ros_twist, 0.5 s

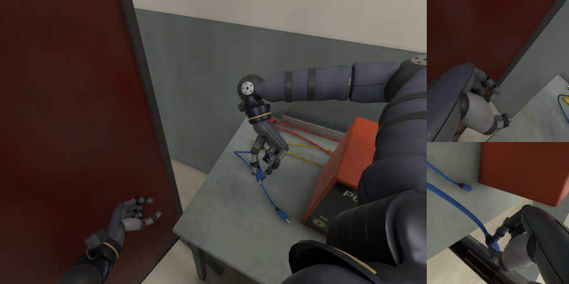R 325 -317 217, -41 64 -65, -61 -72 -34, 4, tips 17 33 124, 18 60 125, 6 45 63, -10 43 56, -22 42 51. L 432 -34 127, 8 -89 -44, -99 -10 2, 21, tips 15 -22 125, 16 -72 125, 6 -43 74, -10 -40 67, -21 -39 60. Base. Head -31 46. Camera 119 -42 662, 60 -36 -72, -52 -85 0

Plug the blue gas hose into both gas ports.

right_twist: {linear: {x: 0.053, y: 0.081, z: 0.162}, angular: {x: 0.50, y: -0.04, z: -0.50}}
right_gripper: {position: 0.000}
right_thumb: {thumb_x: 0.000, thumb_y: 0.000, thumb_z: 0.000}
right_index: {index_x: 0.000, index_y: 0.000, index_z: 0.000}
right_middle: {middle_x: 0.000, middle_y: 0.000, middle_z: 0.000}
right_ring: {ring_x: 0.000, ring_y: 0.000, ring_z: 0.000}
right_little: {little_x: 0.000, little_y: 0.000, little_z: 0.000}
left_twist: {linear: {x: 0.000, y: 0.000, z: 0.000}, angular: {x: 0.00, y: 0.00, z: 0.00}}
left_gripper: {position: 0.021}
left_thumb: {thumb_x: 0.000, thumb_y: 0.000, thumb_z: 0.000}
left_index: {index_x: 0.000, index_y: 0.000, index_z: 0.000}
left_middle: {middle_x: 0.000, middle_y: 0.000, middle_z: 0.000}
left_ring: {ring_x: 0.000, ring_y: 0.000, ring_z: 0.000}
left_little: {little_x: 0.000, little_y: 0.000, little_z: 0.000}
cmd_vel: {linear: {x: 0.000, y: 0.000}, angular: {z: 0.000}}
head: {pan: 0.00, tilt: 0.00}
